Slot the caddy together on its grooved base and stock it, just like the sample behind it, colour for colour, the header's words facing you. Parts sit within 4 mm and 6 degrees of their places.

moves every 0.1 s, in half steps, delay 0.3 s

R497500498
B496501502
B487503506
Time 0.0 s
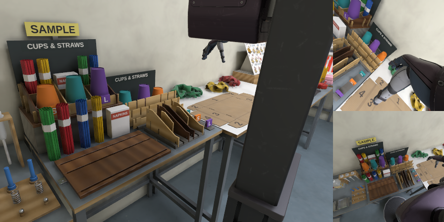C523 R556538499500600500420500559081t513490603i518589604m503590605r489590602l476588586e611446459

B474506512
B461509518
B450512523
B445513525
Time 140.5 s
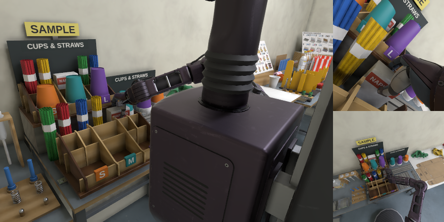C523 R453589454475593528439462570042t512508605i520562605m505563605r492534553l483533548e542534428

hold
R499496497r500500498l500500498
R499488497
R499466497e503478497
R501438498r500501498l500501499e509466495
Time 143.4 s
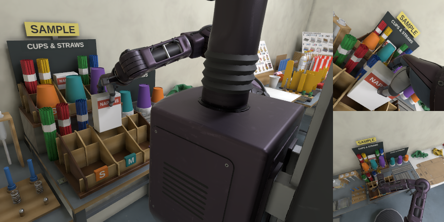C523 R451566419478595524435468569042t513507604i520561605m506562605r492535547l482535542e535515423

R500570496e483540510
R501554498
R501534498
R501516498
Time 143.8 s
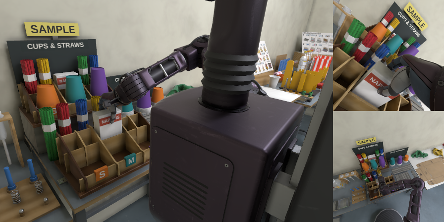C523 R451583419478595524435468569041t513507604i520561605m506562605r492535547l482535542e531523425

hold
Rt502510500r499501500
hold
hold
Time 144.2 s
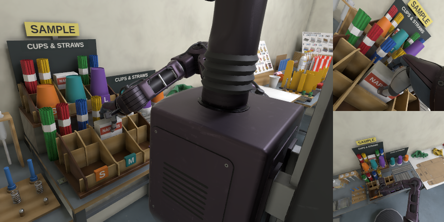C523 R452587419478595523435468569042t513507605i520561605m506562605r491536547l482535542e530526425

R499500497t501505500i500497500m500498500
R499502497t499500500i500499500m500499500r501500500
Rt500498500i500502500m500502500
R499500497t500496500i500504500m500504500
R499498497t500495500i500511500m500510500r500499501l500500501
R501490498t500497500i500509500r499500503l500498504
R501468498t500503500r499499503l500499503
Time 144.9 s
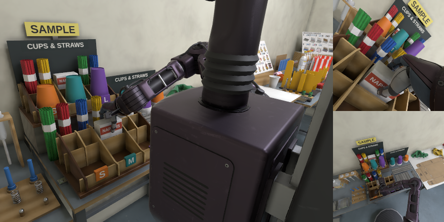C523 R451587419478595523435468569048t513504605i520564605m506565605r492536547l482535542e530526425

R501442498498498499500r500499506l501499505
R497424501494488493500e533450490
R492418508493476486500t500502500r500500503l501499503e541444487
R484426517492470483500r500500502e536452488
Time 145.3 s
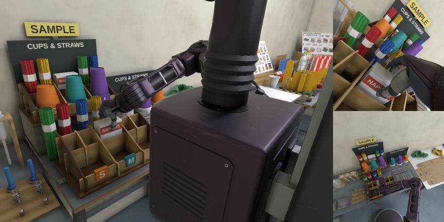C523 R451579419478595522434469569055t513505605i520572605m506572605r492534552l482533547e532523425

R476442529490468483500l500500501
R467462540490466483500l500500501
R460476546490466483500
R455488552490466483500
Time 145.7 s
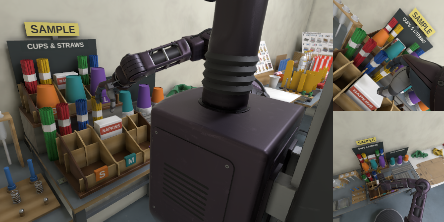C523 R448566423486598512419482555053t513506605i520572605m506572605r492534555l482533550e538514423

R454496554490468483500
R458502551491472485500
R463506543494478489500
R478506525498486495500
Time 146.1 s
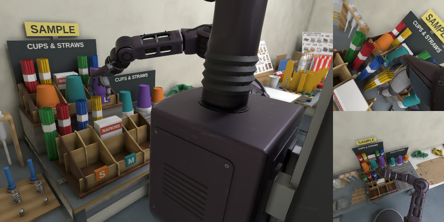C523 R441564433495600503408494538053t513506605i520572605m506572605r492534555l482533550e531514422

hold
hold
hold
hold
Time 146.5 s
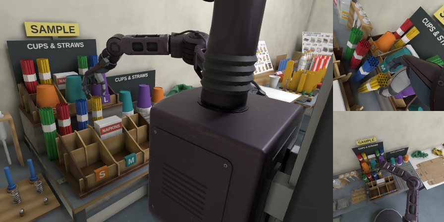C523 R435565439500600500404500527053t513506605i520572605m506572605r492534555l482533550e524519422

R501516498t500505500i499495500m500495500
R501532498e501508503
R503542497i500495500m500495500
R502536496t500504500i500495500m500495500
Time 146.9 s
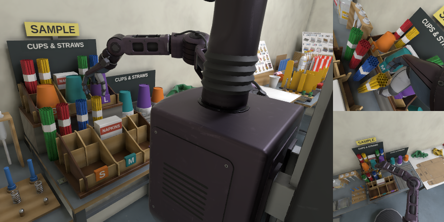C523 R436566439500600500404500528051t513507605i520571605m506571605r492534555l482533550e524519422

R501522498t500504500i500495500m500495500
R499508497t500504500i500495500m500495500
Rt500504500i500495500m500495500
R500498496t500501500i500495500m500495500
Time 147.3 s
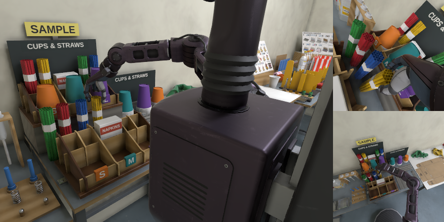C523 R436573439500600500404500528037t513514605i520563605m506563605r492534555l482533550e524522423

Ri500499500m500499500
Rt500507499i500498499m500499499r500500499l500500499
Rt500512498i500497499m499498499r500500497l500500498
R501494498m499497499l501500498
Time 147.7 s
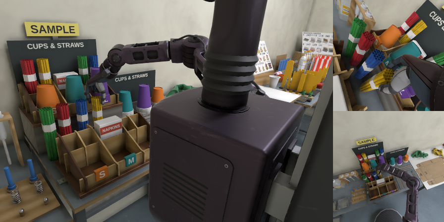C523 R436573439500600500404500528035t513513605i520561606m506560606r492534555l482533550e524522423

R501486498i499494499m500495499r500500498l501500498
R501464494t501509499r500500498l501500498
R503434488r500500498l500500498
R507406479r500500498l500500498e510456487
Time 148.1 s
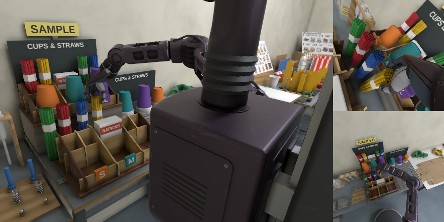C523 R436572439500600500404500528033t512515604i520561605m505561605r492534552l483533548e524521423

R511394465t501507499i500496499m500497499r500500498l500500498e512446483
R511392450l500501499e512444479
R506396437r499501499e506446476
R499408428e499450473
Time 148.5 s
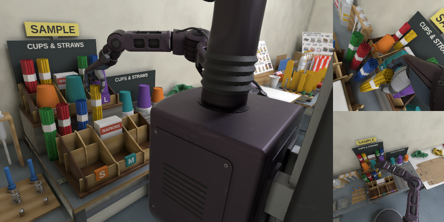C523 R437553434500600500404500528033t513515605i520561605m506561605r492534550l482533545e526513421

R493426418e493452471
R493458413
R499490414t501508499i499496500
R505520425t501509499i499495500m500496499r500501499l500501499
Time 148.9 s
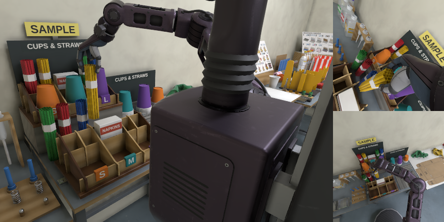C523 R437536419500600501404500528033t513515605i520561605m506561605r491535549l482534545e526503415

R507540444t501510498
R505540465r500501499l500501499
R501524483r500501499l500500499
Rt500507499i499496499m500497499r500500499
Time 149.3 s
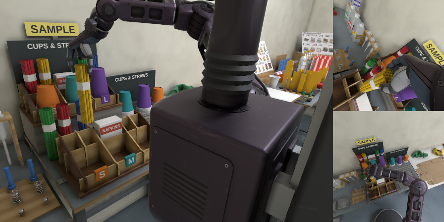C523 R438539407500600501404500528033t513515605i520561606m506560605r491536548l482535544e526499413

Rr500499500l501500500
R501498498r500499501
Rl501500501
hold
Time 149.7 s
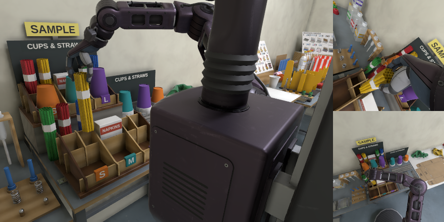C523 R438542405500600500404500528033t513515604i520561606m506561605r491536548l482535543e526500413

R501502498
R503510497497500501500
R503528497497500503500
R501550498e504514511
R500570500e498518510
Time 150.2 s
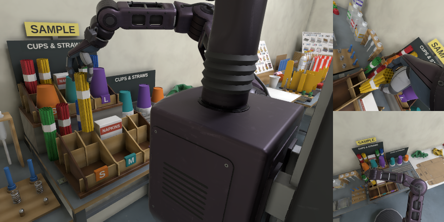C523 R438543405500600500404500528033t513515604i520561606m506561605r491535549l482535544e527500414

R499580497
R499578497
R499574497
R502562496
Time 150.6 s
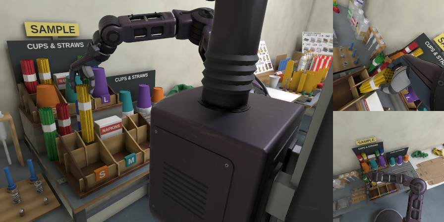C523 R438558405499600499404499527033t513515604i520561606m506561605r491535549l482535544e526504416

R502546496
R502526496
R499510497
hold
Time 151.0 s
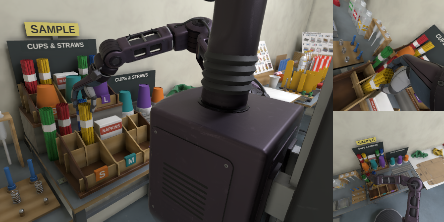C523 R438570405499600499404499528033t513515604i520561606m506561605r491535549l482535544e524510418

hold
Rt500504500i500498500m500498500
R501502498t501500500i500499500m500499500
Rt500498500i500502500m500502500
R501500498t500496500i500504500m500505500
Rt500491500i500512500m500512500r500500502l500500501
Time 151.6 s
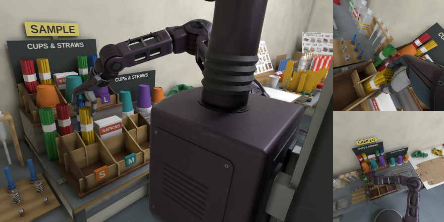C523 R438570405499600499404499528034t513514605i520561606m506561605r491535549l482535544e524510419

R499492497t500493500i500509500m500509500r500498503e502490496
R499474497t500497500r500498503l501498503
R498456499r500498503l501498503
R499450508r500500502l500499502
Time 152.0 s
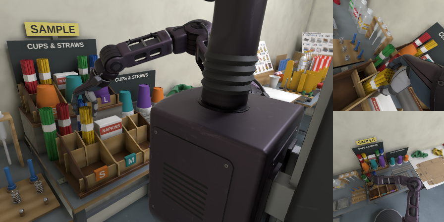C523 R438570405499600499404499528052t513507605i520571606m506571605r492535550l482535545e524510418

R494456519r500500502l500500501
R478470540503500499500l500500501
R463484558r500500501l500500501
R449502569r500501501l500500502e459524499
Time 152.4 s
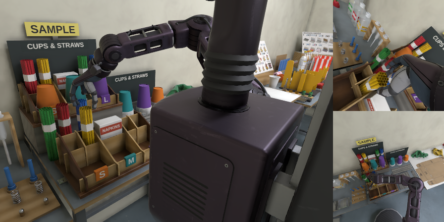C523 R437561408499600499404499528053t513507605i520572606m506572605r492533554l482533548e526507417

R445516570501500498500e451532498
R457524562e459534499
R475524550503500499500
R491516531
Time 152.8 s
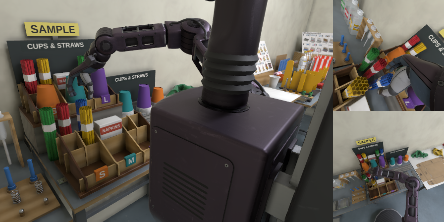C523 R427562423500600499404501527053t513507605i520572606m506572605r492534555l482533550e518512417

hold
R501500498
hold
hold
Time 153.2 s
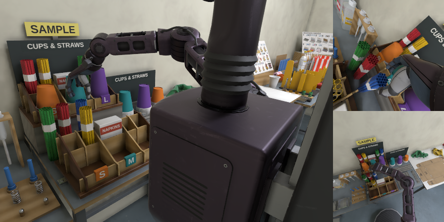C523 R425565429501600500404501527053t513507605i520572606m506572605r492534555l482533550e514516418

R502516496499500502500t499505500i500497500m500495500
R502534496
R502542496t500505500i500496500m500495500
R499536497t500504500i500496500m500495500
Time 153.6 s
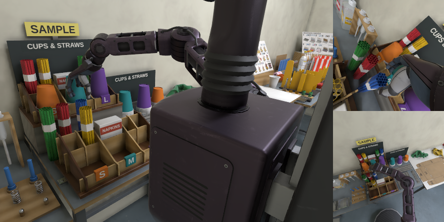C523 R426567428500600500404500527048t513509605i520571606m506569605r492534555l482533550e515516418

R500522496t500504500i500496500m500495500
R502508496t500504500i500495500m500495500
Rt500504500i500495500m500495500
Rt500499500i500494500m499500500
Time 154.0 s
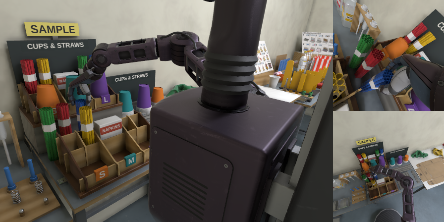C523 R425573428500600500404500527039t513513605i520566606m506564605r492534555l482533550e515520419

Ri500494500
Rt500501500i500499500m500499500
Rt501508499i500498499m500496499l500500499
R499494497i500499499r500500498l501500498
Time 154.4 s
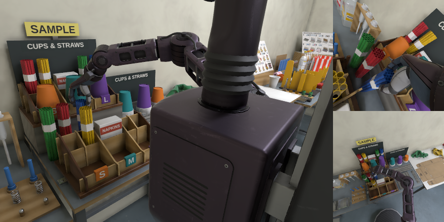C523 R426573428500600500404500527036t512512605i520560606m505562605r492534555l482533550e515520419

R499488497i500498499
R504468500i500497499r500500498l501500498
R514442504t500507499i499496499m500496499r500500498l500500498e517472497
R526420511r500500498
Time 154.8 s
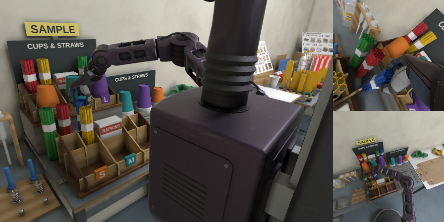C523 R426572428500600500404500527034t513515604i520561605m505561605r492534553l483533548e515519419

R540410518t500508499r500500498l500500498
R553412524i500496500r500500498l500501498
R560414527r500501498
R565422527e556476503
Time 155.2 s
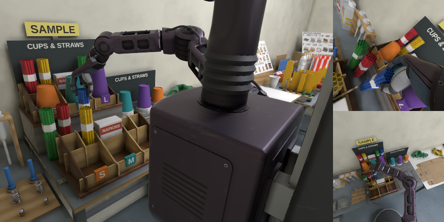C523 R430558431500600500404500527034t513515604i520561605m505561605r492534551l482533546e520514419

R569430526t500509499r500501499l500501499e558478502
R578448522500500500500t500510499i499495499m500495499r500501498e568488504
R589470518l500501499
R597492513
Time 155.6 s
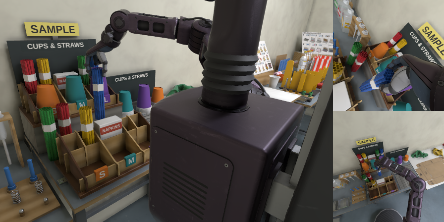C523 R446541437499600500404499527033t512515605i520561606m505561605r492535549l482534544e532509420

R603508509t501510498r499501499l500500499
R594516505
R579516505
R550512500
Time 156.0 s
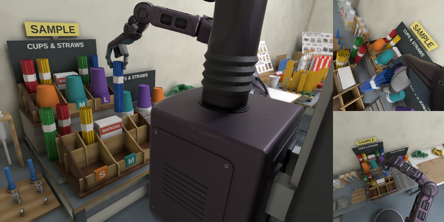C523 R463539440499600500404499527033t512515605i520561605m505561605r492536548l482535543e550511421

R522506499
hold
hold
hold
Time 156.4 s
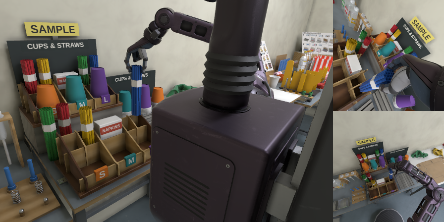C523 R475542441499600500404499527033t512515604i520561605m505561605r491536547l482535543e560516422

hold
R500508496501500498500
R500520496503500497500
R500540496e508508501
R499558497
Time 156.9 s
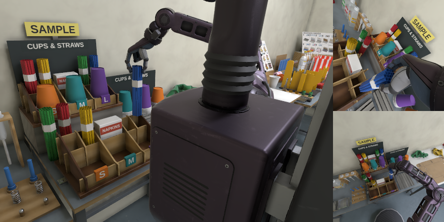C523 R475542441499600500404499527033t512515604i520561605m505561605r491536547l482535543e560516422

R501572498
R501580498
R499578497
R499570497
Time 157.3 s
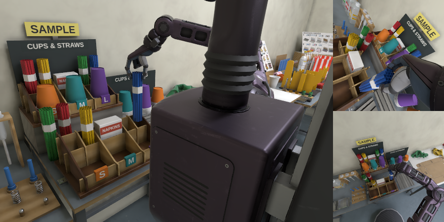C523 R475554441501600501404500527033t513515604i520561605m505561605r491536547l482535543e562520423

R499552497
R500534496e502506501
R500516496
hold
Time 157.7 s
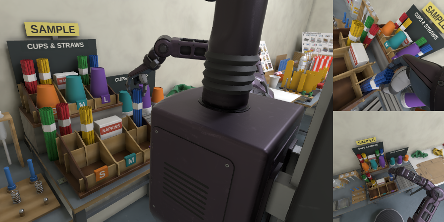C523 R475567441501600501404500527033t513515604i520561605m505561605r491536547l482535543e563525424

hold
hold
hold
Rt501507499i500496499m500496499
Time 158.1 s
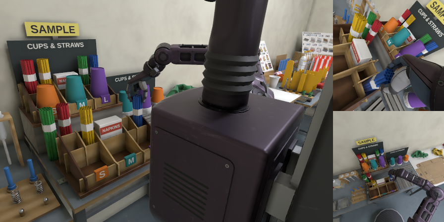C523 R475570440500600501404500527034t513514604i520561605m505561605r491536547l482535543e563525424

R498502499t500502500i500499500m500499500
Rt500499500i500501500m500501500
Rt500497500i500503500m500503500
R501502498t500495500i500505500m500505500
Rt500491500i500511500m500511500r500498502l500500501
Rt500495500i500509500m500508500r500499503l501498505
Ri500505500r500499506l500499503
hold
